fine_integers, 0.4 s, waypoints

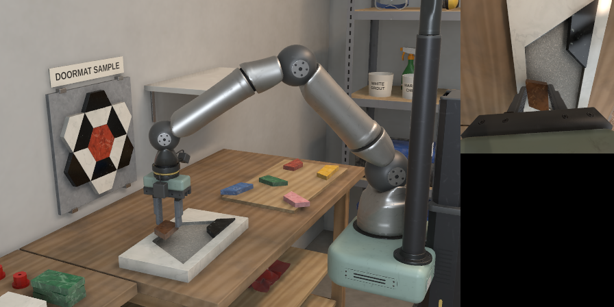R 502 346 922, 0 0 -100, -99 -13 0, 43. Camera -307 1464 1490, 47 -84 -28, -88 -48 -2
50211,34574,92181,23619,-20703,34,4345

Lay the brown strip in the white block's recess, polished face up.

50314,35188,91508,22956,-21447,8,3344
